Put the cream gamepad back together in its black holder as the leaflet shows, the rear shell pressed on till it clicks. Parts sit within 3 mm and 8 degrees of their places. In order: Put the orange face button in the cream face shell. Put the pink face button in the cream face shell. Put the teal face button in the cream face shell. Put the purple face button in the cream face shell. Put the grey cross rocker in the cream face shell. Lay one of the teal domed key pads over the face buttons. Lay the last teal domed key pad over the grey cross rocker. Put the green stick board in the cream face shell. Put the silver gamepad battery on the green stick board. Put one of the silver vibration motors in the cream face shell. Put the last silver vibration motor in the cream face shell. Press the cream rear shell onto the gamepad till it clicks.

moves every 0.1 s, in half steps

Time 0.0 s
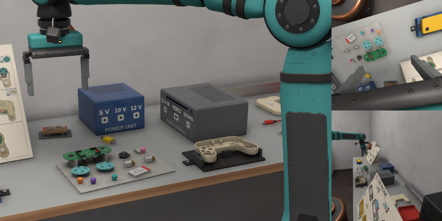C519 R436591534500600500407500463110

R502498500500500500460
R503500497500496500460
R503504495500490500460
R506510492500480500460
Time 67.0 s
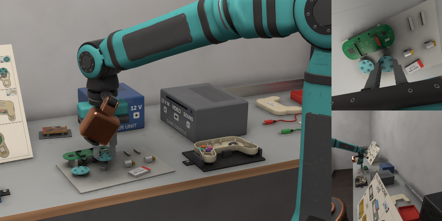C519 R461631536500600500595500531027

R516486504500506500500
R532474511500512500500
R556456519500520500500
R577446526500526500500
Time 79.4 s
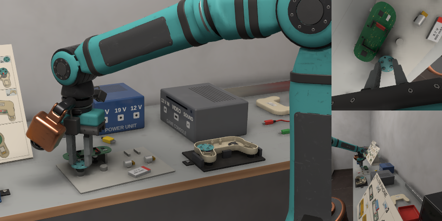C519 R447633529500600500596500471027

hold
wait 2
R502496500
hold
hold
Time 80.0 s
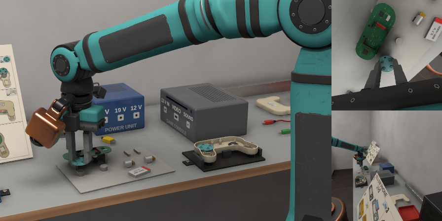C519 R447631529500600500596500471027

R516486504
R532474511
R557456521500502500500
R577446528
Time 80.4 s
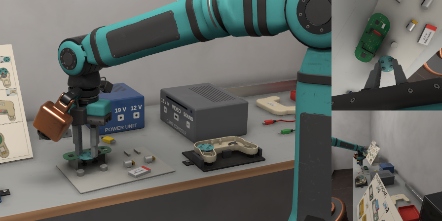C519 R452627531500600500596500471027

R598442540500504500500
R614444546
R626454551502504500500
R632464552
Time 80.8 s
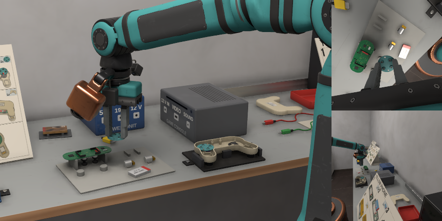C519 R470619539499600500595501469027

R634474551501504498500
R636482551
R637490553501504498500
R638496550
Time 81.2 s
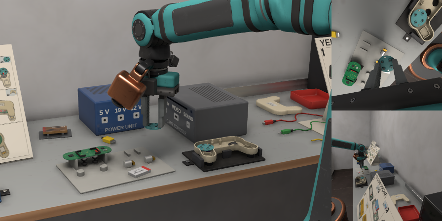C519 R490616546499600500595501468027

R638502550501504498500
R638508548
R638518548501504498500
R636526549
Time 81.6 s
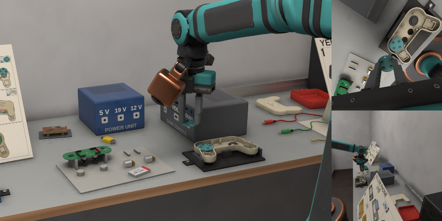C519 R514618556499600500594501466027

R633540547501504498500
R626550545
R608554537501504498500
R588552530
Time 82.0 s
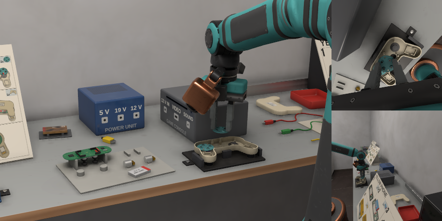C519 R532624562499600500593501464027

R561540520
R540528513
R522516505
R511508501
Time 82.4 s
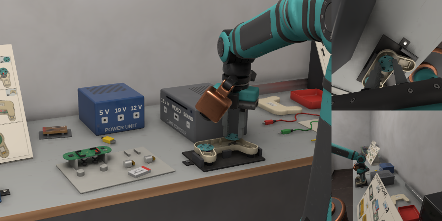C519 R541630565500600501593500464027

hold
R502500500
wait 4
R500498498
hold
hold
R500500498
R500502498
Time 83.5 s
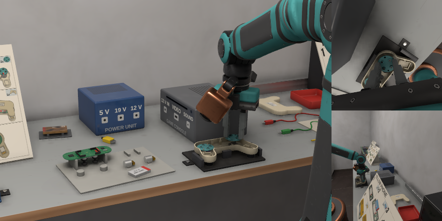C519 R541631565500600501593500464027

R500506498
R500508498
R500510498
R500510498
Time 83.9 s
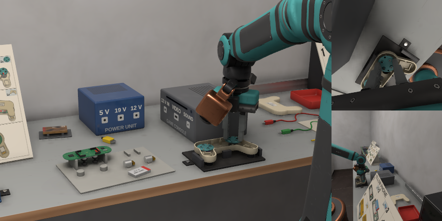C519 R541633565500600501593500464027

R500508498
R500506498
hold
hold
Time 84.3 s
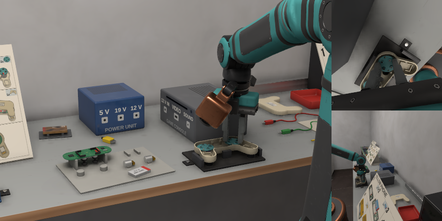C519 R541634565500600501593500464027

hold
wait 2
R500500498500502500510
R499498496500502500503
R499494496
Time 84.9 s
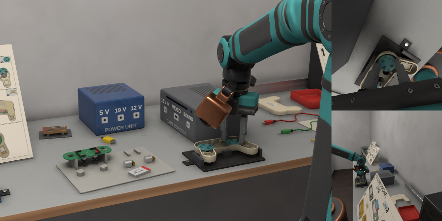C519 R541634565500600501593500463035

R499490496
R500480498
R500472498500500500509
R500470498
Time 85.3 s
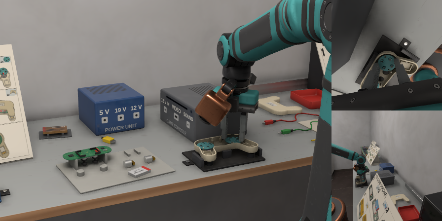C519 R541632565500600501593500463033

R500474498500500500497
hold
R500490498
hold
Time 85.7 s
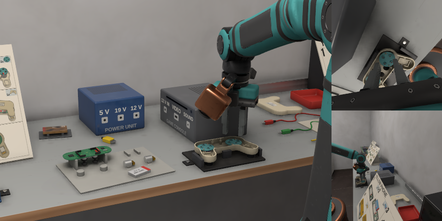C519 R540629565500600501593500463030

hold
hold
R486488495500504500512
R469478491500508500500
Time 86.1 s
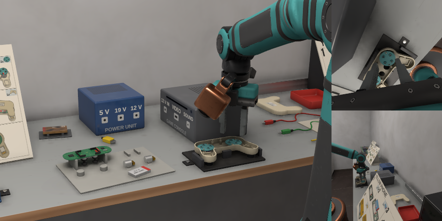C519 R540628565500600501592500462042

R445464485500514500500
R423456480500520500500
R401452475500526500500
R386456473500528500500
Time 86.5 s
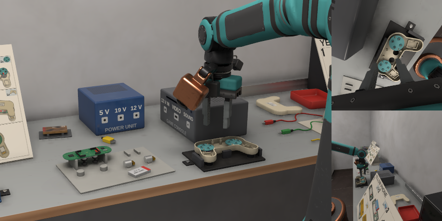C519 R527621562501600501587500452042

R375464471500530502500
R369474471500530502500
R367484471500530502500
R365492472499530502500
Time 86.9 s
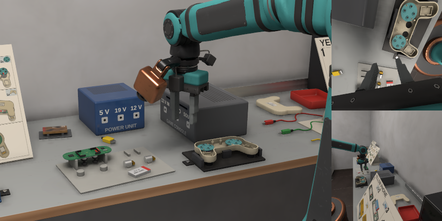C519 R506617557501600501578500437042

R365498472499530502500
R365502472499530502500
R365506472500530502500
R367514471500530502500
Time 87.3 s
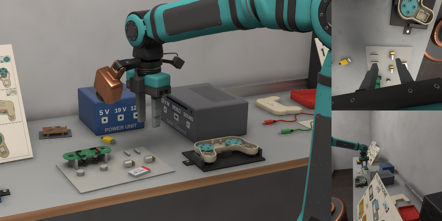C519 R484618553501600500566500425042

R368522473500530502500
R371528476499530502500
R384530481499526502500
R404528487499522502500
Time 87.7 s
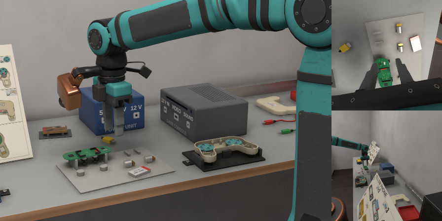C519 R463622549501600500553499415042

R434522490500516502500
R457512492501512504500
R478506495
R489502499
